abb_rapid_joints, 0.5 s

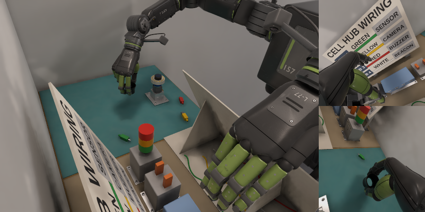R joints 106 81 -117 101 -73 43 152, 462 -372 108, 1 0 -100, 77 63 1, 28, tips 15 23 124, 24 66 125, 6 67 125, -10 43 56, -22 42 51. L joints 88 35 -55 103 61 -105 55, 518 149 323, 0 0 -100, -100 0 0, 96, tips 15 12 123, 21 -106 124, 4 -106 125, -13 -107 122, -28 -104 102. Torso joints 445. Base. Camera 729 247 588, -42 -65 -64, -86 50 6
T_ROB_R: MoveAbsJ [105.6,80.5,-117.0,101.3,-73.2,43.0,152.1], vmax, fine, tool0;
T_ROB_R: g_MoveTo 28.3;
T_ROB_R: Set_thumb [15.2,23.0,124.1];
T_ROB_R: Set_index [24.5,65.9,125.4];
T_ROB_R: Set_middle [6.4,66.8,124.8];
T_ROB_R: Set_ring [-10.0,43.1,55.8];
T_ROB_R: Set_little [-21.8,41.5,51.0];
T_ROB_L: MoveAbsJ [88.0,35.0,-54.9,103.4,61.1,-105.5,54.6], vmax, fine, tool0;
T_ROB_L: g_MoveTo 96.0;
T_ROB_L: Set_thumb [15.0,12.0,123.1];
T_ROB_L: Set_index [21.1,-105.6,124.2];
T_ROB_L: Set_middle [4.0,-106.2,125.3];
T_ROB_L: Set_ring [-12.6,-106.9,121.5];
T_ROB_L: Set_little [-28.1,-104.4,102.2];
Set_torso [445.5];
Set_base [0.0,0.0,0.0];

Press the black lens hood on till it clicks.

T_ROB_R: MoveAbsJ [114.5,104.0,-112.1,119.1,-78.1,60.3,152.8], vmax, fine, tool0;
T_ROB_R: g_MoveTo 13.9;
T_ROB_R: Set_thumb [16.6,39.4,119.6];
T_ROB_R: Set_index [23.0,57.4,123.2];
T_ROB_R: Set_middle [6.2,58.3,122.0];
T_ROB_R: Set_ring [-10.2,43.4,55.6];
T_ROB_R: Set_little [-21.2,40.7,51.8];
T_ROB_L: MoveAbsJ [88.0,34.9,-54.9,103.2,61.0,-105.4,54.4], vmax, fine, tool0;
Set_base [0.0,-0.1,0.0];
